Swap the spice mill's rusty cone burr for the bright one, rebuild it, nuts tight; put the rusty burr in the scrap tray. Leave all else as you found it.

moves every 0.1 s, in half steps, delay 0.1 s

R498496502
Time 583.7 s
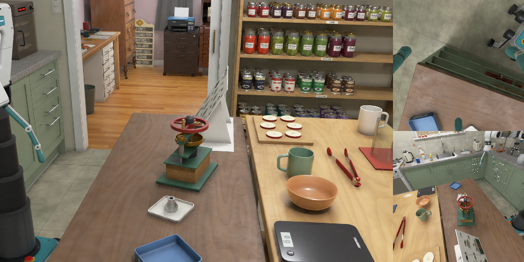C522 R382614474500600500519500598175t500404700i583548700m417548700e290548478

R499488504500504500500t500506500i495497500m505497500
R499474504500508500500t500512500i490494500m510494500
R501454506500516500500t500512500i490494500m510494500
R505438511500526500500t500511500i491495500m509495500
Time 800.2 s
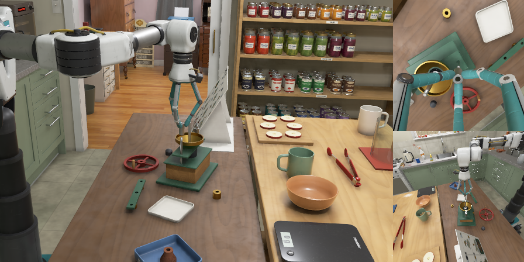C522 R489621569500600500401500483012t500487699i510506699m489506699e427552500

R496524501
R496534501
R497544503
R498558502
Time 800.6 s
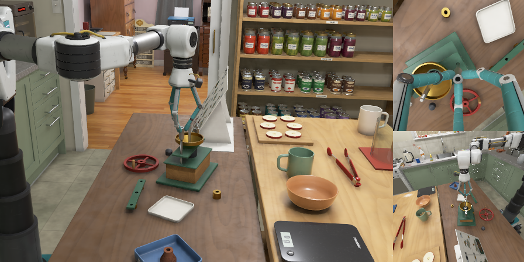C522 R488626569500600500401500483012t500487699i510506699m489506699e427555500

R498564502
R497556503
R498538500t500508497i492493496m509493496
R497520503t500503499i497498499m503498499e500504500
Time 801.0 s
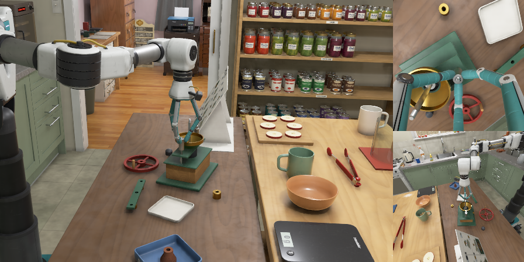C522 R488637569500600500401500483012t500487699i511506699m489506699e427560500

R497508503t500499500i500501500m499500500
R497502503t500499500i501501500m499501500
Rt500498500i501501500m498501500
Rt500498500i502501500m498501500
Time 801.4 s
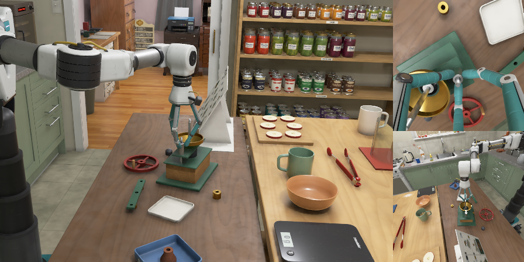C522 R488638569500600500401500483016t500485699i512507699m488507699e427559500

Rt500494500i505503500m494503500
Ri506503500m494503500
hold
R498492500
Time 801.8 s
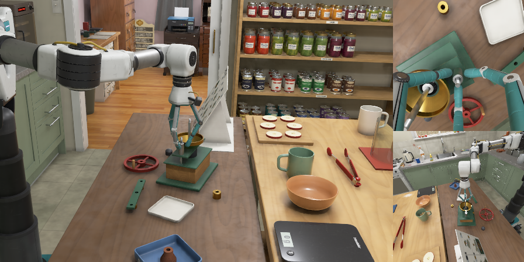C522 R488639569500600500401500483029t500479699i518510699m482510699e427559500

R498478502
R498456502t500495500i505503500m496503500
R497432503t500489500i509505500m491506500
R491420496t500489500i509505500m491506500
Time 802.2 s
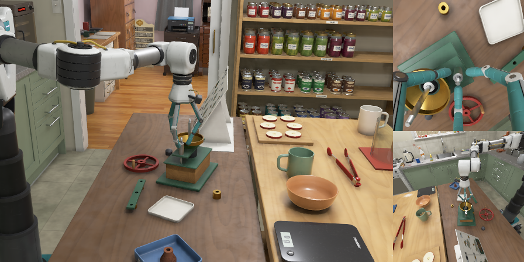C522 R488635569500600500402500483036t500475699i521512699m479512699e427557500

R477426487500502500500
R452446469500506500500
R425468449500510500500
R401488432498512500500e445494406
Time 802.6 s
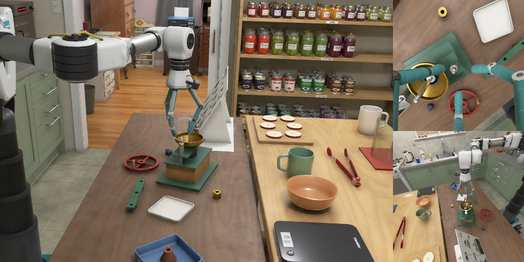C522 R484624566501600500401501485054t500466699i528516699m471517699e424553493

R385508423498516502500e430504395
R382530421500518502500e422512396
R390556426500518502500e423526408
R406582437500518502500e428536424
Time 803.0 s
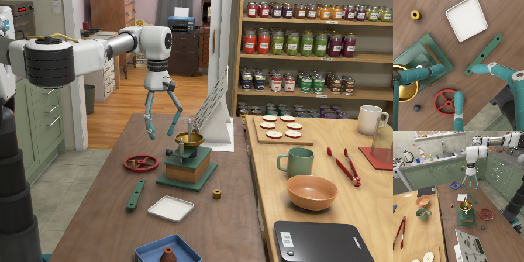C522 R464627551501600500400501495054t500466699i528516699m471517699e411554475

R424606453500518502500e441540443
R446618467500516502500
R465616481498514500500
R481602490498510500500
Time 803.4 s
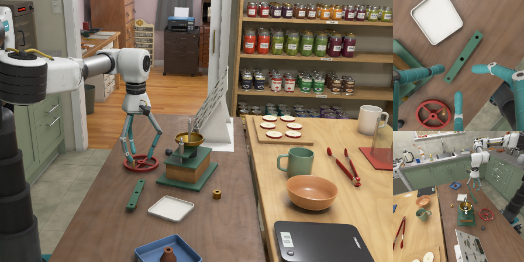C522 R453646543500600500400500505054t500466699i528516699m471517699e403562468

R491576498
R496548501
hold
hold
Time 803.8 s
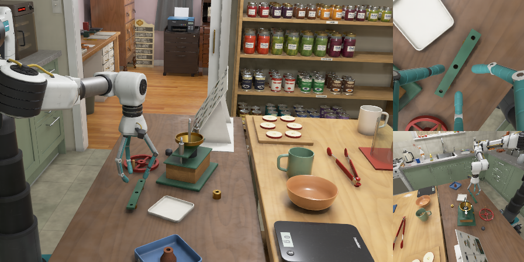C522 R453656543500600499400500507054t500466699i528516699m471517699e403566468

hold
hold
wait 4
R498514502
R498530502
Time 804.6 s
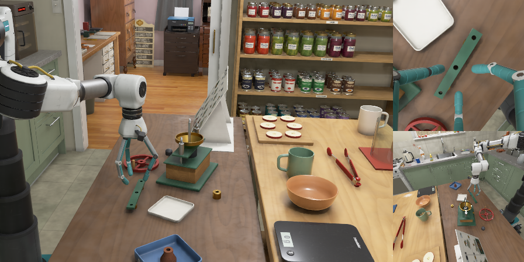C522 R453657543500600500400500507054t500466699i528516699m471517699e403567468

R498552502
R498564502t500502500i498499500m502498500
R498560502t500508500i493496500m507496500
R498544502t500511500i490494500m510494500
